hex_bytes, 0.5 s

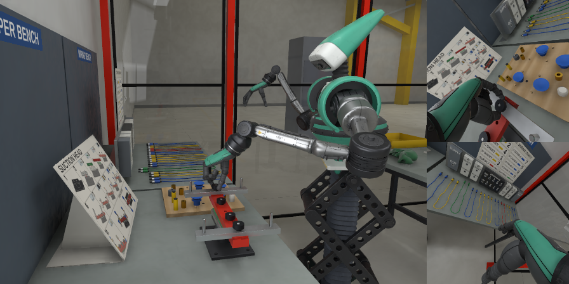R 240 159 1816, 0 100 0, -98 0 18, 96, tips 15 -12 123, 21 106 124, 4 106 125, -13 107 122, -28 104 102. L 11 351 994, -1 100 0, 95 1 -30, 5, tips 3 -34 124, 28 -62 126, 7 -45 74, -10 -41 66, -21 -40 60. Base. Camera 463, 0 20 98, 100 -1 0

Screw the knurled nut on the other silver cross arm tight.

800800800800800800000800800800800800800800800800800800800800800800800800800800800800E3A7A38D981A840737829800800800800800800800800800800800800
